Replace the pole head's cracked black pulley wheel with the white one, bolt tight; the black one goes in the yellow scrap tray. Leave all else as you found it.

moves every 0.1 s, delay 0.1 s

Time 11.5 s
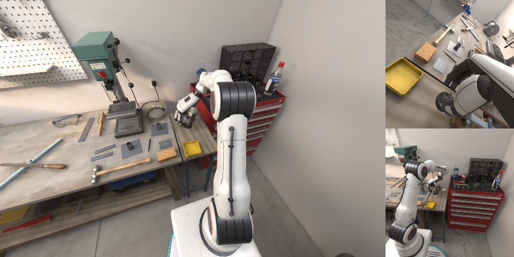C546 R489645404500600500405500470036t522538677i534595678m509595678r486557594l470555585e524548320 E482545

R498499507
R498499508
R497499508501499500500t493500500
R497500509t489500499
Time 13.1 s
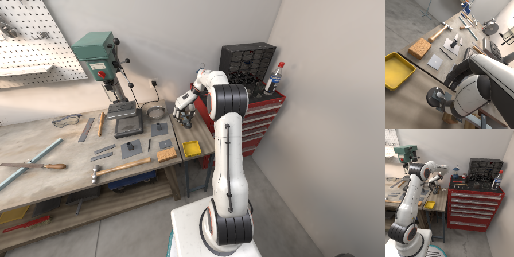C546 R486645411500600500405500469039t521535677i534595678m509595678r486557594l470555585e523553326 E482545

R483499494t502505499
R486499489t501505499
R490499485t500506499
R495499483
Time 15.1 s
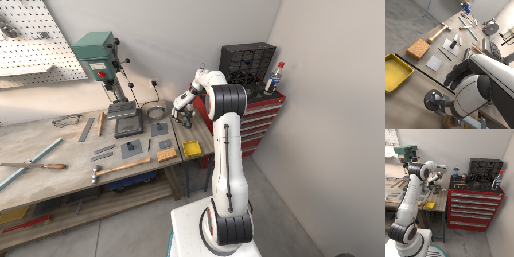C546 R483645410500600500405500469041t520532678i534595678m509595678r486557594l470555585e522553326 E482545

R489499488t500506499
R493499484t501507499
R498499482t502507499
R504499483t503506499
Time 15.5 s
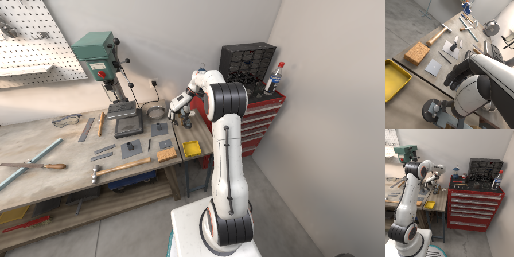C546 R479644405500600500405500469037t518536677i534595678m509595678r486557594l470555585e520550322 E482545

R510499485t504504499
R514499489t505501500
R516499494
R517500500t504496501
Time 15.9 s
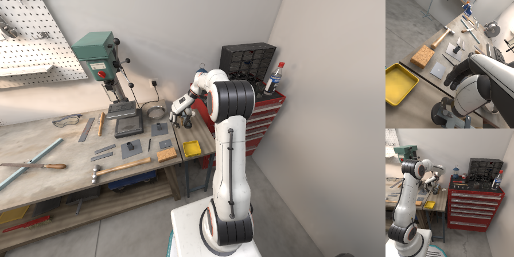C546 R483644400500600501405500469030t521543675i534595678m509595678r486557594l470555585e522546317 E482545

R517500505t502495501
R513500510t501494501
R509500514t499493501
R504499516
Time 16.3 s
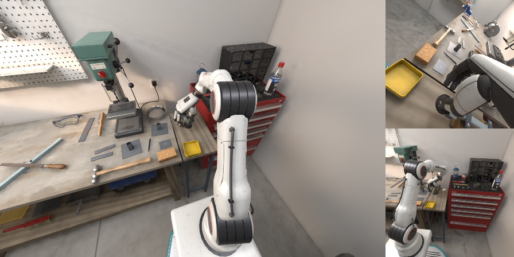C546 R489644403500600500405500469033t525541676i534595678m509595678r486557594l470555585e524547319 E482545

R498499515t497495501
R493499513t497496501
R488499510t496498500
R485498505t496500500
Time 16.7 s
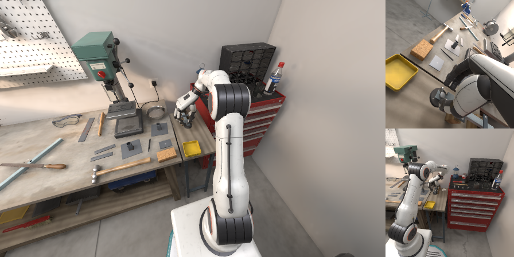C546 R488644410500600500405500469040t524534677i534595678m509595678r486557594l470555585e523552325 E482545

R483499500t496502500
R484499495t497504499
R486499490t498506499
R491498486t500507499
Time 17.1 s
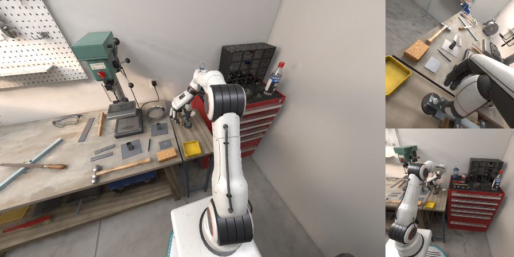C546 R481644409501600500405500469041t519533677i534595678m509595678r486557594l470555585e521553325 E482545

R496498483
R501499482t503506499
R507500483t504505499
R512499487t505503500
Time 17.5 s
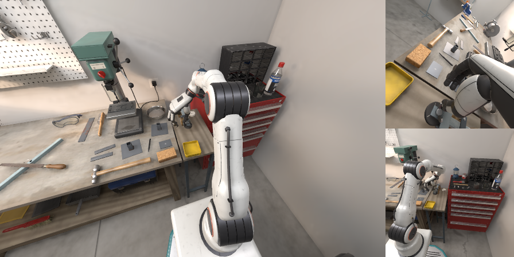C546 R480644403500600500405500469034t518540676i534595678m509595678r486557594l470555585e520548320 E482545

R516499492t505500500
R517500497t504497501
R517500503t503495501
R515499508t501494501
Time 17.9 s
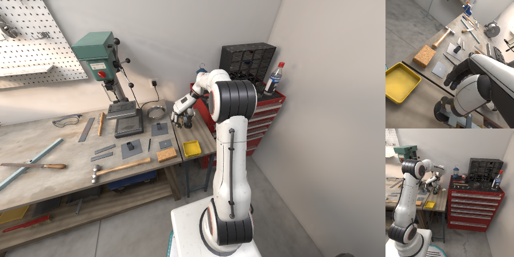C546 R486644400500600500405500469030t523543676i534595678m509595678r486557594l470555585e523546317 E482545

R511499512t500493501
R506500514t498493501
R501500515
R495499515t496496501
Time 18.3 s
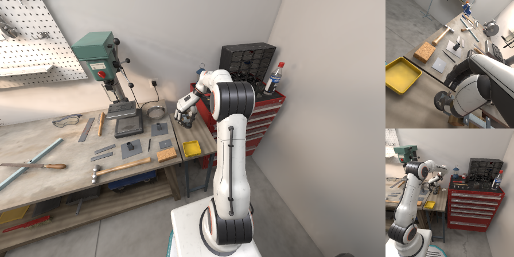C546 R490644406500600500405500469036t525538677i534595678m509595678r486557594l470555585e524549321 E482545

R490498512
R486499507t496500500
R484499502
R484499497t497503499
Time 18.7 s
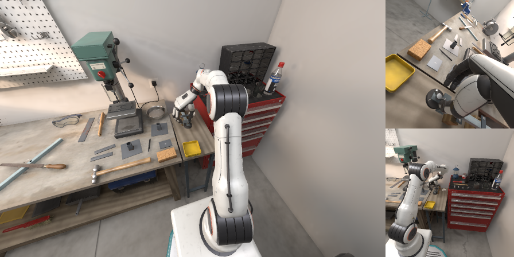C546 R485644410500600500405500469040t522533678i534595678m509595678r486557594l470555585e522553326 E482545

R485498492t498504499
R489498488t499506499
R493499484t500506499
R499499482t502506499
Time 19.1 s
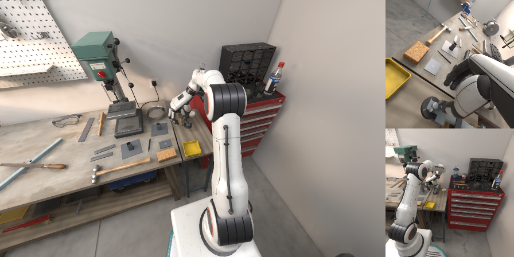C546 R479644407501600500405501469039t518534677i534595678m509595678r486557594l470555585e520551324 E482545

R504499483t503506499
R510499486t504504500
R514500489t505502500
R516500494t505499501
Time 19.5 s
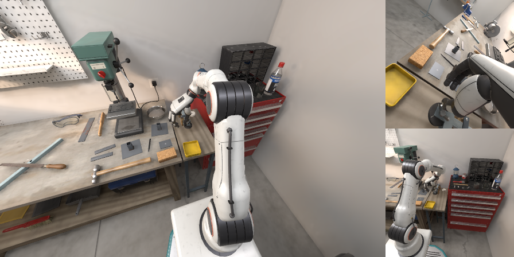C546 R482644401500600501405500469031t519542676i534595678m509595678r486557594l470555585e521547318 E482545

R517500500t504497501
R516499505t503495501
R514499510t501493501
R509499514t499493501
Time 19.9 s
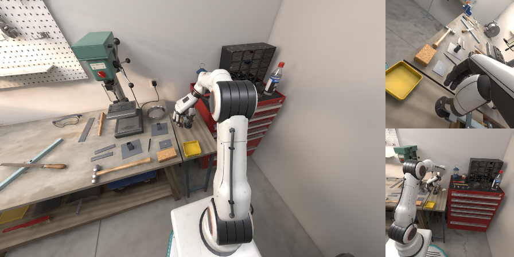C546 R488644401500600500405500469031t525543676i534595678m509595678r486557594l470555585e523547318 E482545

R504500516t498493501
R498500515t497495501
R493499513t498499500
R489498509t498502500
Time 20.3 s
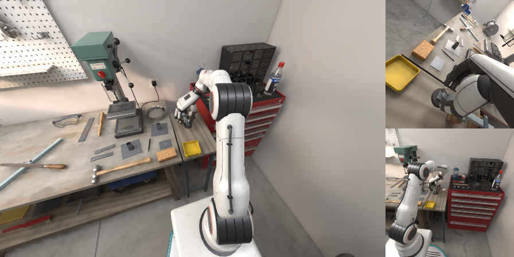C546 R489644408500600500405500469038t523535677i534595678m509595678r486557594l470555585e524551323 E482545

R490499505
R498501499
R511503494
R516503492
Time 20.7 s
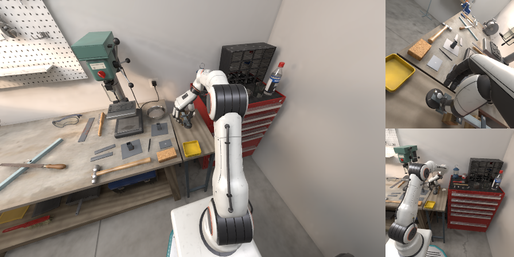C546 R487644410500600500405500469036t521537677i534595678m509595678r486557594l470555585e523553326 E482545

R513503494
R506502496
hold
R501499499
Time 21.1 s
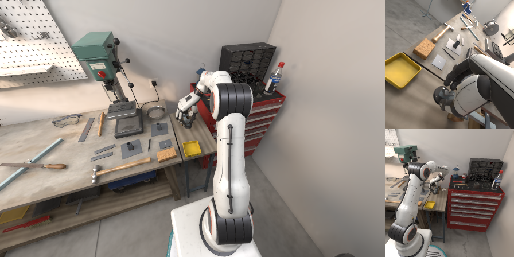C546 R491646408500600500405500469036t521537677i534595678m509595678r486557594l470555585e524551324 E482545

R501499499
hold
Rt500506500i500496501m500495500
hold
Rt500506500i500495500m500495500
Rt500506500i500493500m500495500
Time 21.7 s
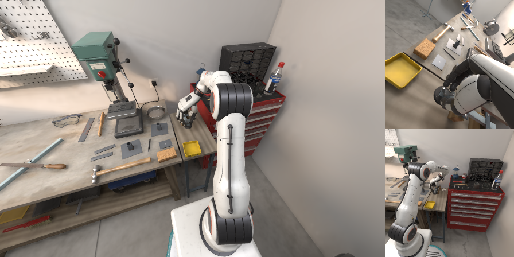C546 R491646408500600500405500469027t521543677i534591679m509591678r486557594l470555585e524551324 E482545

Rt500505500i500493500m500495500
Rt500506500i499493500m500495500
Rt500506500i499493500m500495500
Rt500506500i500493500m500495500
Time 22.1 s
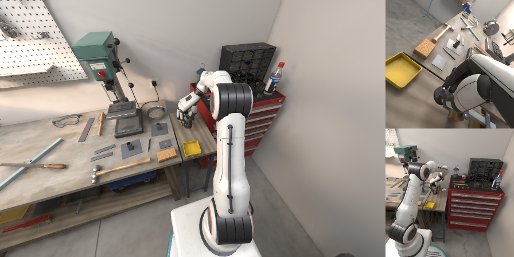C546 R491646408500600500405500469013t522549677i534582679m509585678r486557594l470555585e524551324 E482545

Rt500501499i500495499m500494499
Ri500499499m500494500
Rt500504499i499496499m500499500
Rt500510498i499494499m500500499r500500499l500500499
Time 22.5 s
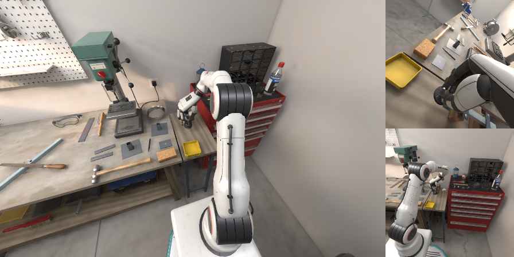C546 R491646408500600500405500469008t521550677i534580679m509578678r486557594l470555585e524551324 E482545

Rt501514497i499492498m500499498r500500496l501500496
Rm499497498l501501496
R500494499t501511496r500500496l501501496
R500485499r500500496l501501496
